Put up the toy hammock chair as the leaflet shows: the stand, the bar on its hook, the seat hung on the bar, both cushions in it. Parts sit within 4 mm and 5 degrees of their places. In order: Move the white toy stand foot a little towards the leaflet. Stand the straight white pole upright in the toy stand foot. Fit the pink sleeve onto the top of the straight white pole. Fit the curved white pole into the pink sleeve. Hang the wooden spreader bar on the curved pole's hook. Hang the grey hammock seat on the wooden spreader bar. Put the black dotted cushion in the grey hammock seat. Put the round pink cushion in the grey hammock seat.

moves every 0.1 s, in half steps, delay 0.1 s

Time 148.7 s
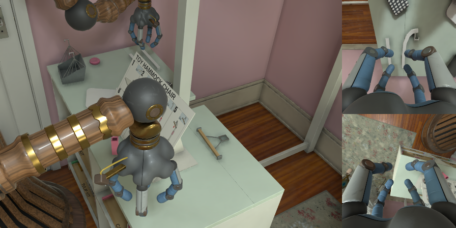C540 R492677383500600500503500600057t500461679i538500678m500538678r462500678e398620340 L480724639502600500472500404048t500534679i534500679m500466678r466500679e428645550

L533526520e502494540
L527530521e500494543
L520530520e498494543
L514530518e496494540
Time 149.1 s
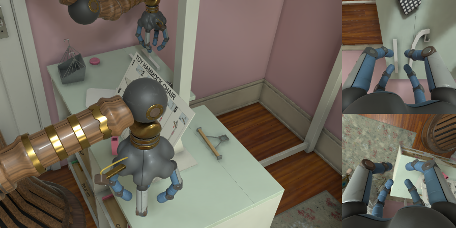C540 R492676383500600500503500600057t500461679i538500678m500538678r462500678e398620340 L487731643502600500471501404048t500534679i534500679m500466678r466500679e428644559

L509530515500498500500e495494538
L503530514e497496535
L498528513500500500500e496496531
L496524509500500500500e495496527
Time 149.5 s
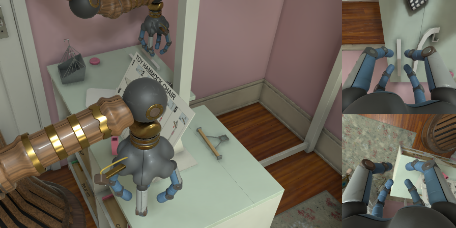C540 R492677383500600500503500600057t500461679i538500678m500538678r462500678e398620340 L489738647501600500472500404048t500534679i534500679m500466678r466500679e426643567

L493518507500498502500e496496521
L493514505e497496517
L495508503
hold
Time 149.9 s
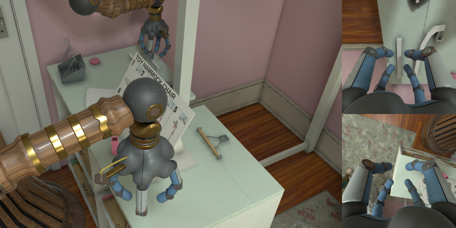C540 R492676383500600500503500600057t500461679i538500678m500538678r462500678e398620340 L488742648500600500473500404048t500534679i534500679m500466678r466500679e425643570

hold
hold
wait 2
L500498500
hold
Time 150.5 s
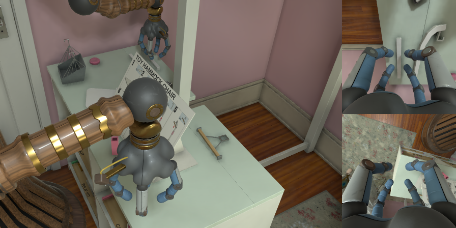C540 R492676383500600500503500600057t500461679i538500678m500538678r462500678e398620340 L488742648500600500473500404048t500534679i534500679m500466678r466500679e425643570

hold
hold
L498508498
L496520499
L496530501
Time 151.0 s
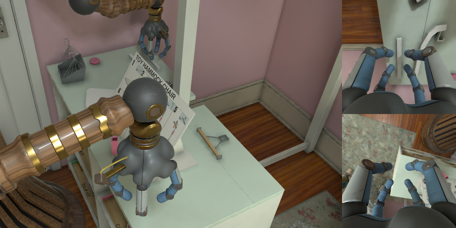C540 R492676383500600500503500600057t500461679i538500678m500538678r462500678e398620340 L488744648500600500473500404048t500534679i534500679m500466678r466500679e425642571

L496536503
L498536500
L498532498
L498522498
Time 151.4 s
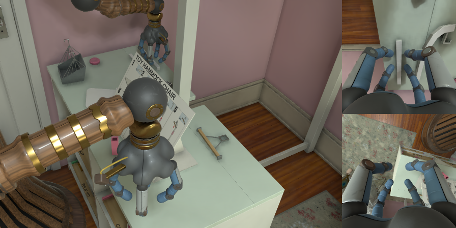C540 R492676383500600500503500600057t500461679i538500678m500538678r462500678e398620340 L488752648500600500473500404048t500534679i534500679m500466678r466500679e426640575

L498514498
L498508498
hold
hold
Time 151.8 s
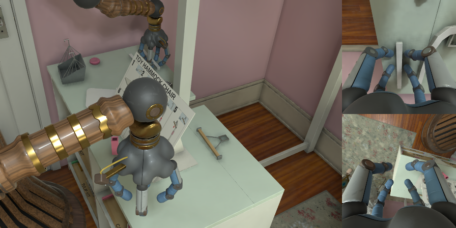C540 R492676383500600500503500600057t500461679i538500678m500538678r462500678e398620340 L488755648500600500473500404048t500534679i534500678m500466678r466500679e427639577

hold
Lt500498500i498499500m500502500r502500500
Lt500492500i492499500m500507500r508500500
Lt500489500i489500500m500511500r511500500
Lt500489500i489500500m500511500r511500500
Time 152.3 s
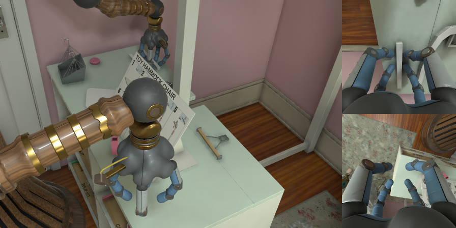C540 R492677383500600500503500600057t500461679i538500678m500538678r462500678e398620340 L488755648500600500473500404036t500527679i528500679m500472679r472500679e427639577

Lt500498499i497500499m500503499r504500499
Lt500495497i492500496m500508496r508500496
L496502499t500492495i487500493m500512493r513500493
Lm500512494
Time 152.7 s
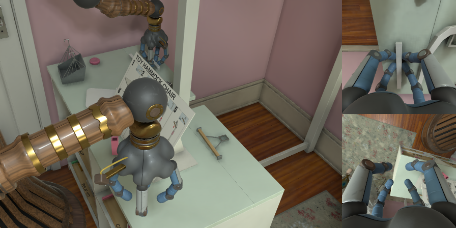C540 R492677383500600500503500600057t500461679i538500678m500538678r462500678e398620340 L488755648500600500473500404024t500522677i521499677m501478677r479501677e427639577

L498496498i490502495m499510495r510498495
L498488498i491504495m497509496r508497496
L498478500r508496496
L498466500i491505495
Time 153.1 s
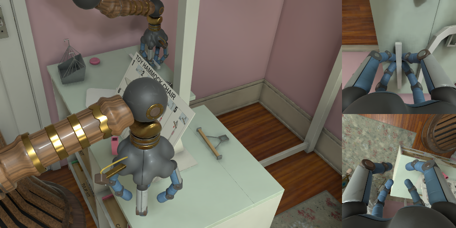C540 R492676383500600500503500600057t500461679i538500678m500538678r462500678e398620340 L488753648500600500473500404022t500521677i520498676m502480676r480502677e426640575

L496458501
L498462500
L498474498i491506496m496508496r508495496
L498486498
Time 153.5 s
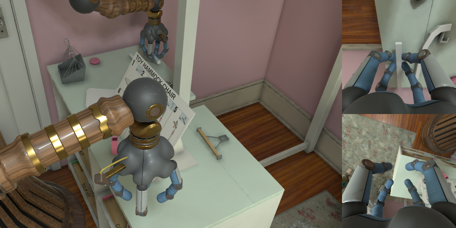C540 R492676383500600500503500600057t500461679i538500678m500538678r462500678e398620340 L488746648500600500473500404022t500521677i520498676m502480677r480502677e425642571

hold
Li491507495m495508496r508494496
hold
L500496498
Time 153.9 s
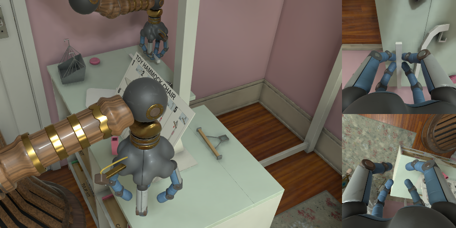C540 R492676383500600500503500600057t500461679i538500678m500538678r462500678e398620340 L488745648500600500473500404022t500521677i520498677m502480677r480502677e425642571

L499488494503496495500i491508495m494508496
L499478486506492489500
L497464476510488480500
L498454468513484475500t500493497i491509495r509493495
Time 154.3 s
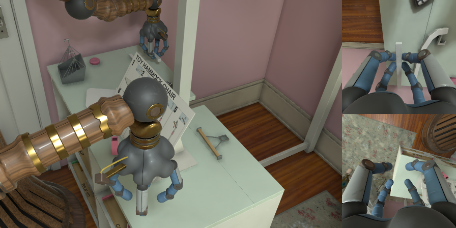C540 R492676383500600500503500600057t500461679i538500678m500538678r462500678e398620340 L488741646508600505478506403022t500521677i520499677m501480677r480502677e419648562

L495448462513480471500
L494448458511478465500
L491450455511478463500
L489456455507480464500
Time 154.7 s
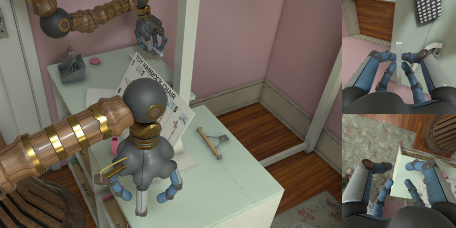C540 R492677383500600500503500600057t500461679i538500678m500538678r462500678e398620340 L488731638527595516495518402022t500521677i520499677m501480677r480502677e403657551

L487462456503482463500m493508496r509492495
L485466456500482461500
L482468453496482460500
L479470447494484460500e369498508
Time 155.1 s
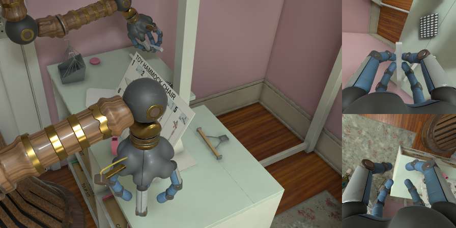C540 R492676383500600500503500600057t500461679i538500678m500538678r462500678e398620340 L486721627551582525517518403022t500521677i520499677m501480677r480501677e365663550

L474474440491484457500e369490499
L466478433486482452500
L461482428480484451500t501493496m492508495r509492495
L457486427478486451500
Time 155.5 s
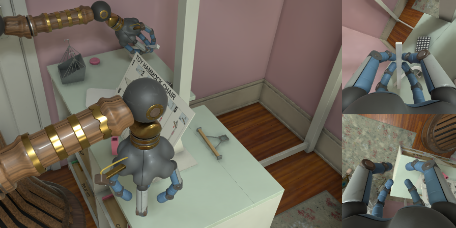C540 R492677383500600500503500600057t500461679i538500678m500538678r462500678e398620340 L482715615570567526531505405022t500521677i520499677m501480677r480501677e343661549

L452492430476488452500
L447496429472490452500
L443500430470490453500
L440502434470492453500
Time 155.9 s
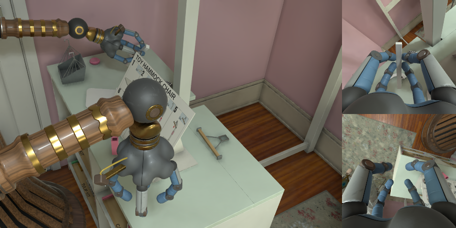C540 R492677383500600500503500600057t500461679i538500678m500538678r462500678e398620340 L471712596589541523536470412022t500521677i520499677m501480676r480501677e316652546

L435504441471496455500e429450594
L435506448471498459500e453454601
L439504449472502461500e476464594
L442504456472506461500e496476582
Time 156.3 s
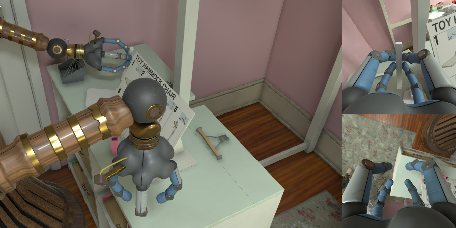C540 R492676383500600500503500600057t500461679i538500678m500538678r462500678e398620340 L458711584597516519525443422022t500521677i520499677m501480676r480501677e304642565

L452502463477508468500e506486562
L465500476486506478500e510494539
L479502488491504487500e508498521
L489502496e506502509
